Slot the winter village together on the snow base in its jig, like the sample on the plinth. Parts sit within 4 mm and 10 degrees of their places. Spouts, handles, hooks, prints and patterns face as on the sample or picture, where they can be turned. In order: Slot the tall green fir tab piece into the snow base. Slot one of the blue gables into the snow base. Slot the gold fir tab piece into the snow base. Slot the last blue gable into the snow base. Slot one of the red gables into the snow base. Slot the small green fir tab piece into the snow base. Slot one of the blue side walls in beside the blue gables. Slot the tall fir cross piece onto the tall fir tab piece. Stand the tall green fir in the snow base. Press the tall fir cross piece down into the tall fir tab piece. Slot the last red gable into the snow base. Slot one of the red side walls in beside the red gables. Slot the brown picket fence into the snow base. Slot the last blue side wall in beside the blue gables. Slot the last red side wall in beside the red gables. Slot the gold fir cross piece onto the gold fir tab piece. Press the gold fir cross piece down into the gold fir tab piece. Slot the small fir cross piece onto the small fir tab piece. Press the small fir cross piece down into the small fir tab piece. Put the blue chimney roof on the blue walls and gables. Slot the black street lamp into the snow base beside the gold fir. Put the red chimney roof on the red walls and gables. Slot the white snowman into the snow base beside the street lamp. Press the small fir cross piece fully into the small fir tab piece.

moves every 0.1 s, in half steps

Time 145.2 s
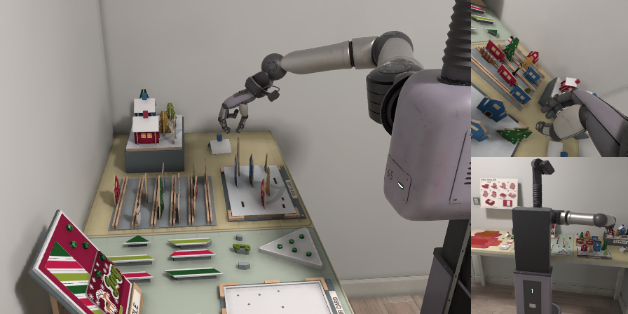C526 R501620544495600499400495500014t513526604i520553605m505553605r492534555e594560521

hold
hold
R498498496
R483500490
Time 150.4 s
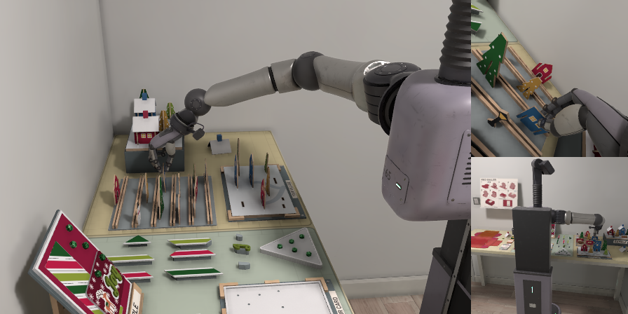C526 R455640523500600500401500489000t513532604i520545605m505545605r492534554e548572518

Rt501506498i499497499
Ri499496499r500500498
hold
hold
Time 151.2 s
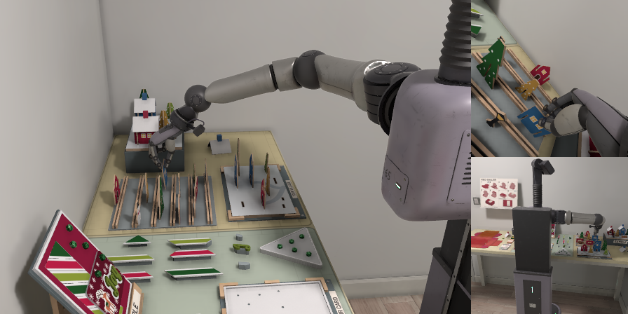C526 R455636523500600500401500488000t512534604i519544605m503543605r492535550e549571518

R530414497502476501500m501485491r500501498
R541406498502468501500r500501498
R550416497499458502500t504531482
R557432497499454502500
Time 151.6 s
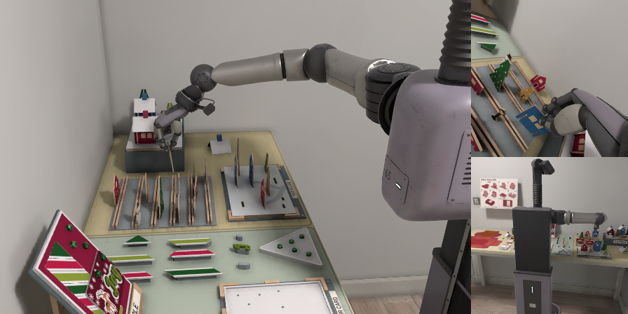C526 R461623523499600500404499473000t513534604i521543605m505543605r492536548e555567521

R560456496499450502500
R561470498499450502500
R560478496497450500500
R561482498497450500500
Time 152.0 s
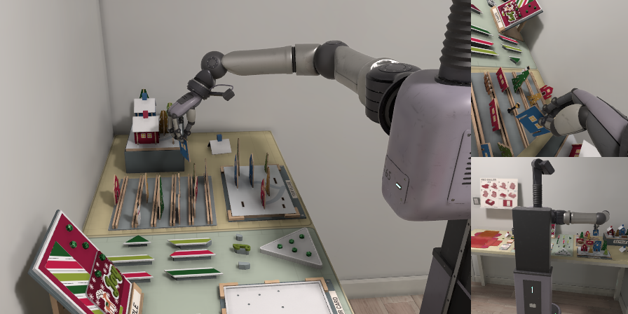C526 R470617522499600499414498449000t513534604i521543605m505543605r492536547e561566522

R560484496497450500500
R560486499499450502500
R560486499499450502500
R561484498497450500500
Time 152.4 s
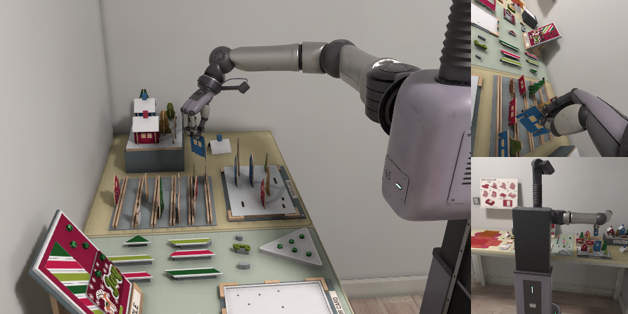C526 R479615522498600498431497428000t513534604i521543605m505543605r492536547e565565523

R561484498497450500500
R561484498498450499500
R560484499498450499500
R558484498498450499500
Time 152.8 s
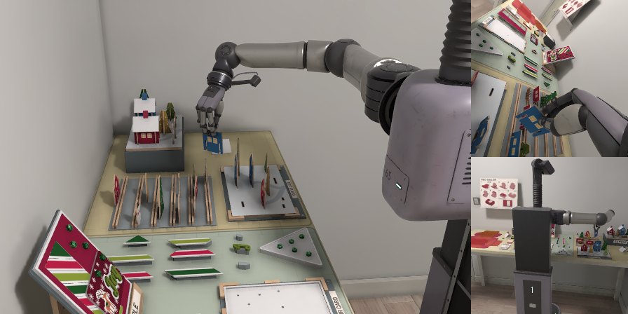C526 R489613522499600497453497412000t513534604i521543605m505543605r492536547e568565523

R558484498497450500500
R560484496497450500500
R561486498497450500500e510492500
R561488498498450499500
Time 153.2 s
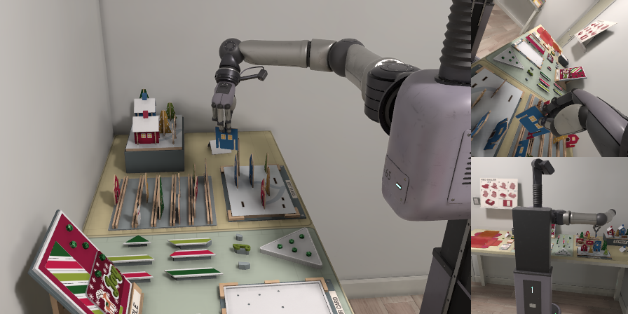C526 R498610522500600495478495403000t513534604i521543605m505543605r492536547e570565524

R560496496498450499500
R557508497498452499500
R546526499498462499500
R531540498498474499500
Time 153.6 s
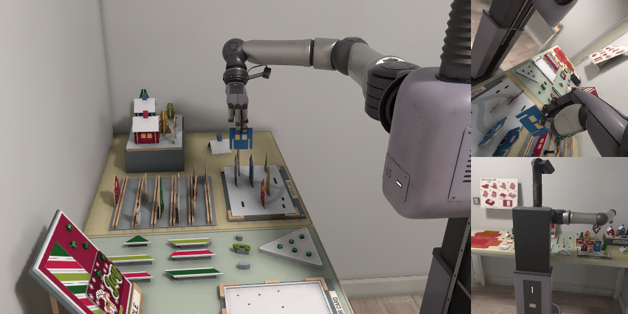C526 R507611522501600494504494400000t513534604i521543605m505543605r492536547e571564524

R517544497
R507540498501492498500
hold
R501514498
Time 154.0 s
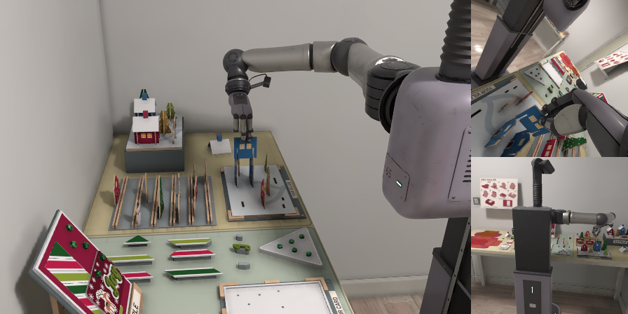C526 R509618522502600494510494401000t513534604i521543605m505543605r492536547e571564524

R501504498500500500500
hold
hold
hold
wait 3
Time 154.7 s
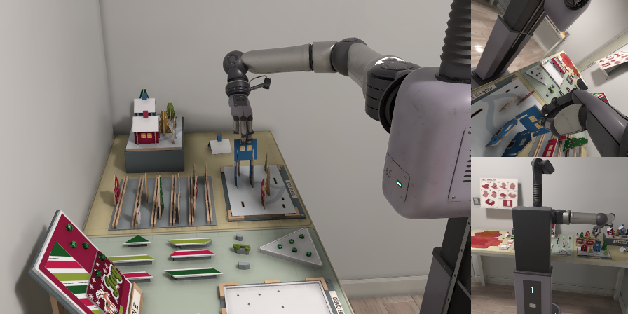C526 R509618522502600494510494401000t513534604i521543605m505543605r492536547e571564524

R500500497494500501500
R500504497490498503500
R501508496490498503500
R501512496493498502500
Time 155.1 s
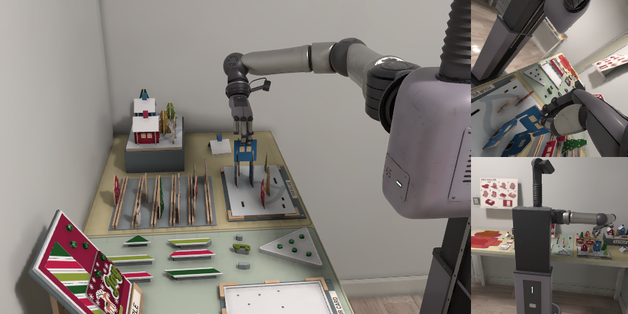C526 R509619522501599490511490401000t513534604i521543605m505543605r492536547e570565524

R501510498
R501506498
Ri494483491m498484490
hold
hold
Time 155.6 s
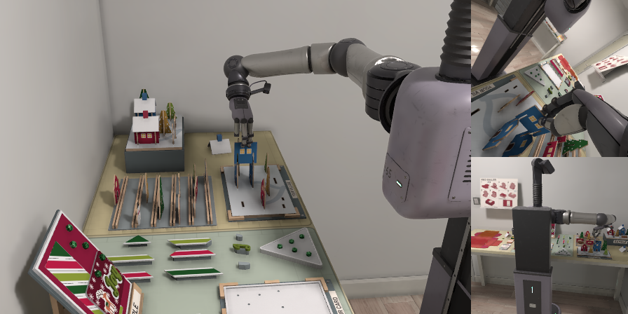C526 R509620522501599489511489401000t513534604i521543605m506543605r492536547e570565524

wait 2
R500500497
hold
R500504497
R500506497
R500510497
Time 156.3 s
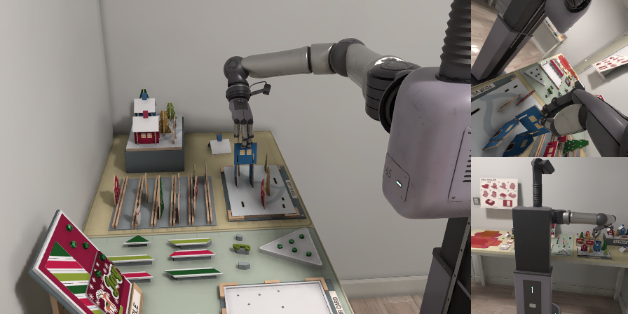C526 R509621522501599489511489401000t513534604i521543605m506543605r492536547e570565524

R501512498
R501514498
R501516498
R500518497
